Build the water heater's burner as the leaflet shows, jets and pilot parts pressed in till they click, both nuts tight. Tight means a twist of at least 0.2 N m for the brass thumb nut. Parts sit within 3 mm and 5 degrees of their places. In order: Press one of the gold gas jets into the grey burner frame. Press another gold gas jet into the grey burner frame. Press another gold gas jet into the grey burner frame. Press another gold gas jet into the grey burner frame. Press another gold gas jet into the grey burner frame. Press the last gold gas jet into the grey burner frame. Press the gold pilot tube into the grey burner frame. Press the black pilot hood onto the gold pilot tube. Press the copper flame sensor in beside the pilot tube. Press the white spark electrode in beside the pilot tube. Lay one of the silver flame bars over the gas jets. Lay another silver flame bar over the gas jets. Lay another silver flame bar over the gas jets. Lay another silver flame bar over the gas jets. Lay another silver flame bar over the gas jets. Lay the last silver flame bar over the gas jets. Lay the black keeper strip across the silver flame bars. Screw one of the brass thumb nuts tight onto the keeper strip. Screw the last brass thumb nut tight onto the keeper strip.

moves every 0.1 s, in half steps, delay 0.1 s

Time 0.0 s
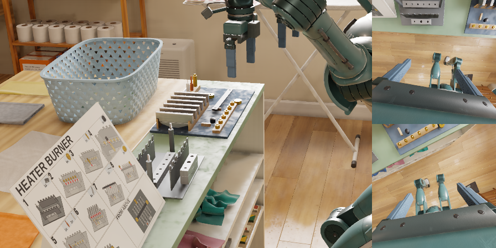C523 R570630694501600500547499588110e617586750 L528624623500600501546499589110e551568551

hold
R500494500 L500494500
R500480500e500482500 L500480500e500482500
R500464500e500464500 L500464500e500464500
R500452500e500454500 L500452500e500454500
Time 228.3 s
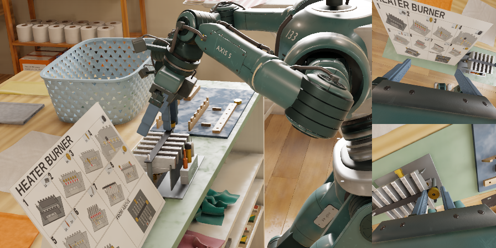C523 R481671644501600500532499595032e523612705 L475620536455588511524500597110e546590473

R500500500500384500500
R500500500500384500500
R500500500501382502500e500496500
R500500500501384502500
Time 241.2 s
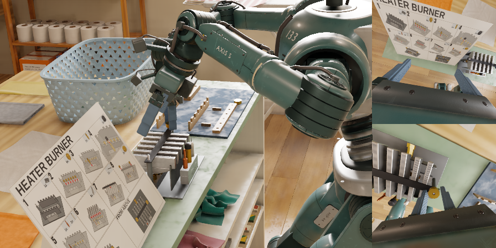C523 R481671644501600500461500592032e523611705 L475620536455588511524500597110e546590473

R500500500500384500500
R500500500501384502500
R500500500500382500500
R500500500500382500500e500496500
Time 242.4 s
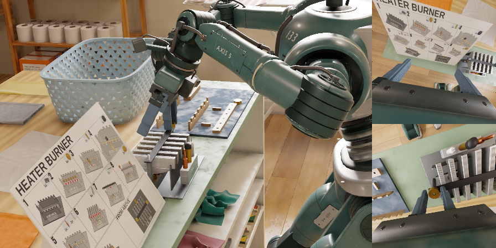C523 R481671644501600500478500403032e523610705 L475620536455588511524500597110e546590473

R500500500500384500500
R500500500501392502500
R500502500500430500500
R500500500500472500500
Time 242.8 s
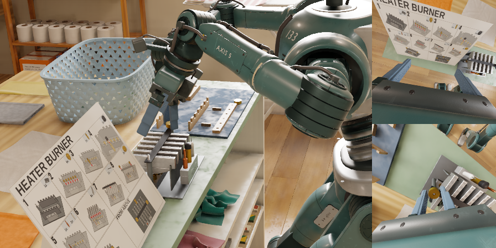C523 R481671644501600500553500415032e523610705 L475620536454588511524500597110e546590473

hold
hold
R500500500500544500468e500496500
R500500500500588500500
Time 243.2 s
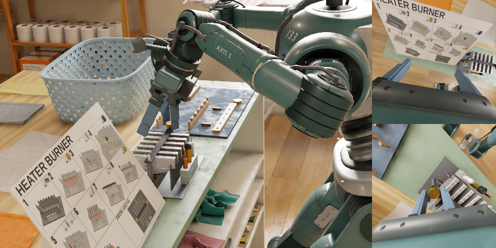C523 R481671644501600500556500417032e523610705 L475620536455588511524500597110e546590473

R500500500500608500500
R500500500500608500500e501496502
R500500500499608498500
R500500500499608498500
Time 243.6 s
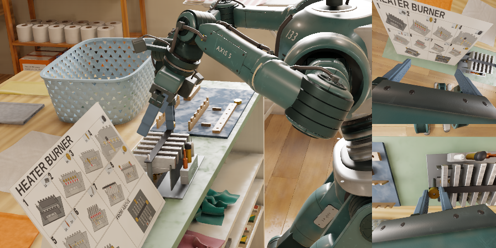C523 R481671644501600500483500401025e523609705 L475620536455588511524500597110e546590473

R500500500500608500500
R500500500500608500500e500498500
R500500500500608500500
R501500502499608498500
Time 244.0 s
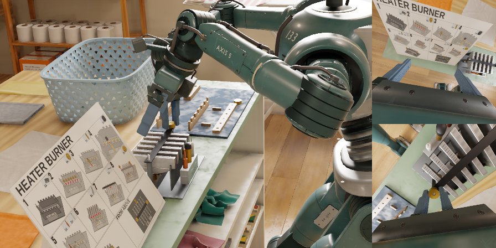C523 R481671644501600500425501434025e523610705 L475620536454588511524500597110e546590473

R501500502499608498500
R501500502499608498500e500500500
R501500502501610497500
R501500502501608497500
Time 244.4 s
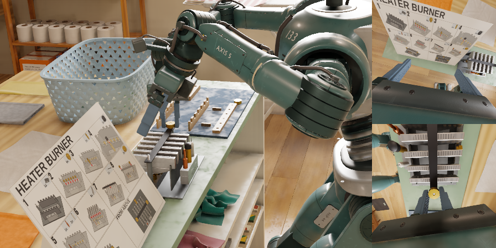C523 R481671644500600500401500515025e523610706 L475620536455588511524500597110e546590473

R501500502501608497500
R503500501499608498500e500500500
R503500501499608498500
R503500501499610498500
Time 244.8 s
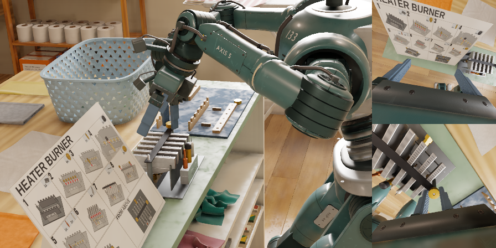C523 R481671644500600500432500574025e523611705 L475620536455588511524500597110e546590473

R503500501499610498500e500500500
R503500501499608498500
R503500501499608498500
R503500501499610498500
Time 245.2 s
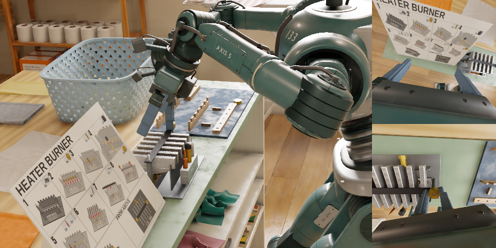C523 R481671644500600500513499599025e523611705 L475620536455588511524500597110e546590473

R502500499499610498500e500500500
R502500499499608498500
R502500499499608498500
R502500499499608498500
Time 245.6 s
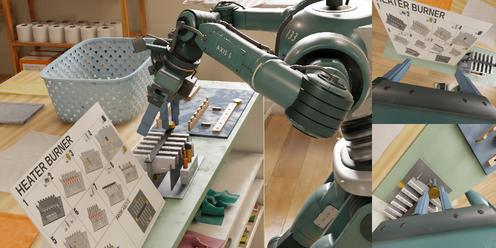C523 R481671644501600500573499568025e523611705 L475620536454588511524500597110e546590473

R502500499499608498500e500500500
R502500499499602498500
R502500499499566498500
hold
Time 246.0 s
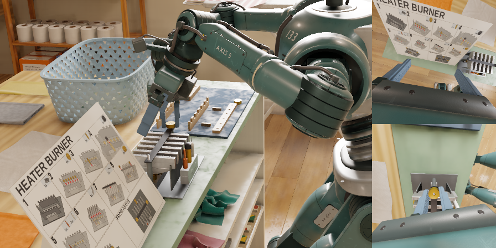C523 R481671644501600500600499500025e523612705 L475620536455588511524500597110e546590473

R502500499500504500500
hold
hold
R502498499500454500510
R502498499500406500506
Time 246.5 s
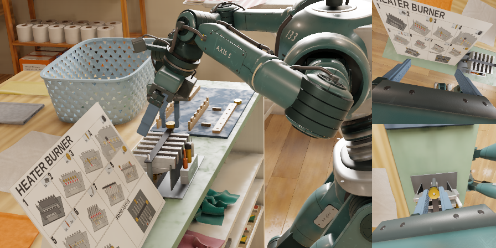C523 R481671644501600500600499490026e524612706 L475620536455588511524500597110e546590473

R500500500500384500500e501492502
R498502501500384500500
R498500501501384502500
R500500500499384503500
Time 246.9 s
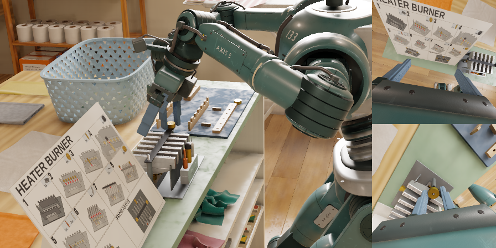C523 R481671644501600500575499566031e523612705 L475620536455588511524500597110e546590473

R500500500500384500500e501492502
R500500500500384500500
R499498498500382500500
R500500500500382500500
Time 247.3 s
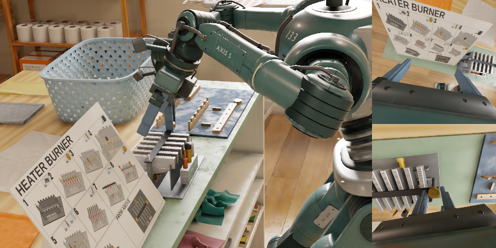C523 R481671644501600500502500600031e523611705 L475620536455588511524500597110e546590473

R500500500501382502500
R500500500501384502500e500496500
R500500500500384500500
R500500500500382500500
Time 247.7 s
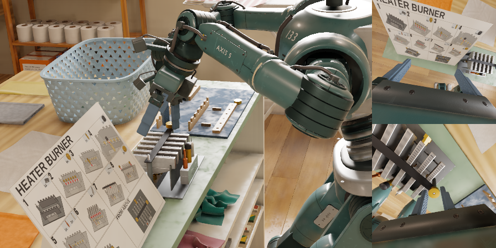C523 R481671644501600500427500568031e523611705 L475620536454588511524500597110e546590473

R500500500500382500500e501492502
R500500500499384503500
R500500500499384503500
R500500500500384500500
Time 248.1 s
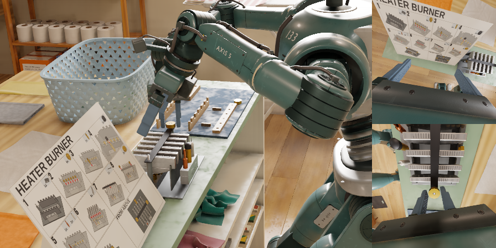C523 R481671644501600500400501491031e523610705 L475620536455588511524500597110e546590473

R500500500500384500500e500496500
R500500500501384502500
R500500500501382502500
R500500500501384502500
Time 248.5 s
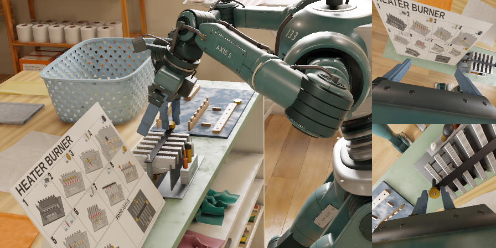C523 R481671644501600500432501427031e523610705 L475620536454588511524500597110e546590473

R498500501500382500500e501492502
R500500500500384500500
R500498500500382500500
R500500500498390501500
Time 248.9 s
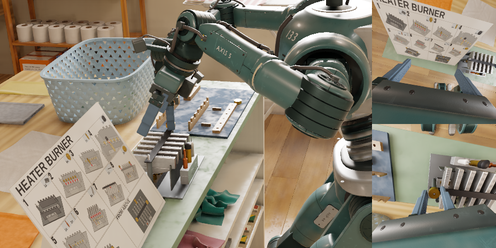C523 R481671644501600500519500402031e523609705 L475620536455588511524500597110e546590473

R500500500498430501500
R500500500500472500500
R500500500
hold
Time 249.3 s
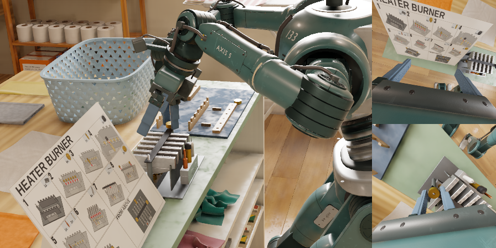C523 R481671644501600500558499418031e523610705 L475620536454588511524500597110e546590473

R500500500500508500468
R500500500500548500500e500496500
R500500500500590500500
R500500500500612500500
